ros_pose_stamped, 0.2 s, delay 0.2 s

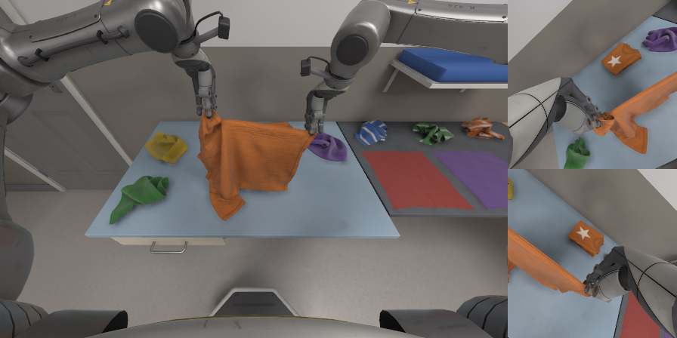R 553 -172 1045, -27 -1 -96, 96 -1 -27, 0, tips 18 46 134, 26 56 136, 5 53 135, -11 51 131. L 553 118 1104, -28 0 -96, -96 0 28, 0, tips 17 -41 135, 27 -54 136, 9 -55 137, -11 -51 131. Base. Head 0 48. Camera 135 -1 1340, 67 0 -75, 0 -100 0
right_pose: {position: {x: 0.5529, y: -0.1716, z: 1.0452}, orientation: {x: -0.703, y: -0.698, z: 0.101, w: 0.094}}
right_gripper: {position: 0.0000}
right_thumb: {thumb_x: 0.0178, thumb_y: 0.0458, thumb_z: 0.1340}
right_index: {index_x: 0.0259, index_y: 0.0555, index_z: 0.1361}
right_middle: {middle_x: 0.0053, middle_y: 0.0534, middle_z: 0.1348}
right_ring: {ring_x: -0.0111, ring_y: 0.0511, ring_z: 0.1312}
left_pose: {position: {x: 0.5532, y: 0.1185, z: 1.1041}, orientation: {x: 0.701, y: -0.699, z: -0.100, w: 0.097}}
left_gripper: {position: 0.0000}
left_thumb: {thumb_x: 0.0169, thumb_y: -0.0408, thumb_z: 0.1349}
left_index: {index_x: 0.0267, index_y: -0.0544, index_z: 0.1359}
left_middle: {middle_x: 0.0086, middle_y: -0.0553, middle_z: 0.1373}
left_ring: {ring_x: -0.0114, ring_y: -0.0513, ring_z: 0.1313}
base: {forward: 0.0000, left: 0.0000, turn_left: 0.000}
head: {pan: -0.001, tilt: 0.837}

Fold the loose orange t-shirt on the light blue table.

right_pose: {position: {x: 0.5530, y: -0.1721, z: 1.0449}, orientation: {x: -0.702, y: -0.698, z: 0.102, w: 0.094}}
right_thumb: {thumb_x: 0.0235, thumb_y: 0.0854, thumb_z: 0.1114}
right_index: {index_x: 0.0184, index_y: 0.0297, index_z: 0.1225}
right_middle: {middle_x: 0.0057, middle_y: 0.0419, middle_z: 0.1279}
right_ring: {ring_x: -0.0111, ring_y: 0.0508, ring_z: 0.1317}
left_pose: {position: {x: 0.5537, y: 0.1190, z: 1.1040}, orientation: {x: 0.701, y: -0.699, z: -0.101, w: 0.097}}
left_thumb: {thumb_x: 0.0224, thumb_y: -0.0841, thumb_z: 0.1112}
left_index: {index_x: 0.0182, index_y: -0.0290, index_z: 0.1227}
left_middle: {middle_x: 0.0048, middle_y: -0.0389, middle_z: 0.1278}
left_ring: {ring_x: -0.0115, ring_y: -0.0512, ring_z: 0.1313}
